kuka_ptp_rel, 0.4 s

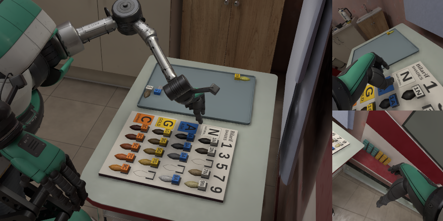R joints 142 83 -74 113 -84 104 -148, 420 -350 328, 0 0 -100, 100 0 0, 96, tips 15 -12 123, 21 106 124, 4 106 125, -13 107 122, -28 104 102. L joints 128 40 -119 98 71 -100 149, 596 278 58, 25 6 -97, 3 -100 -6, 17, tips 16 -24 124, 15 -69 126, 7 -43 71, -10 -40 64, -22 -40 56. Torso joints 137. Base. Camera 752 -830 950, -19 76 -62, 97 26 2

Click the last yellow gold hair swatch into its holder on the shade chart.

R: PTP_REL {A1 0.15, A2 -0.13, A3 0.12, A4 -0.11, A5 0.05, A6 0.18, A7 0.03}
L: PTP_REL {A1 2.42, A2 10.97, A3 -4.33, A4 -4.66, A5 -6.28, A6 8.08, A7 -11.10}
L: GRIP(16.9)
L: SET_middle({middle_x -0.9, middle_y 0.1, middle_z 1.7})
L: SET_ring({ring_x 0.0, ring_y -0.3, ring_z 0.3})
L: SET_little({little_x -0.2, little_y 0.0, little_z 2.2})
SET_torso({t1 -0.9})
